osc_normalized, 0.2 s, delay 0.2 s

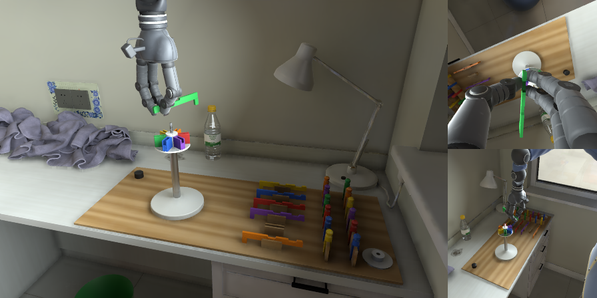R 618 -279 339, 5 2 -100, 43 90 4, 0, tips 0 -9 175, 15 13 178, -15 13 178. Base. Camera -56 -615 558, 88 24 -41, 25 -97 -1

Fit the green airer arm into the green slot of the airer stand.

[-0.008, 0.296, -0.091, 0.014, 0.003, -0.301, 1.00, 0.000, 0.000, 0.000, 0.000, 0.000, 0.000, 0.000, 0.000, 0.000, 0.000, 0.000, 0.000]
